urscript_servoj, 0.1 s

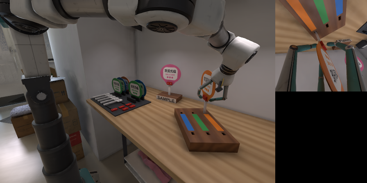R joints 76 67 -88 73 117 -51 -83, 671 -477 960, 43 44 -79, 12 84 53, 33, tips 0 -20 198, 26 16 200, -16 9 199. Torso joints 452. Base. Camera -16 -716 1209, 61 73 -31, 75 -66 -4
servoj([1.3346, 1.1718, -1.5339, 1.2784, 2.0452, -0.8958, -1.4418])
rq_move(207)
set_thumb([0.000, -0.020, 0.198])
set_index([0.026, 0.016, 0.200])
set_middle([-0.016, 0.009, 0.199])
set_torso([0.452])
set_base([0.000, 0.000, 0.0000])

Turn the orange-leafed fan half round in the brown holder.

servoj([1.4507, 1.1287, -1.6015, 1.3145, 1.8621, -1.0291, -1.2322])
rq_move(202)
set_thumb([0.000, -0.022, 0.200])
set_index([0.025, 0.015, 0.200])
set_middle([-0.019, 0.011, 0.199])
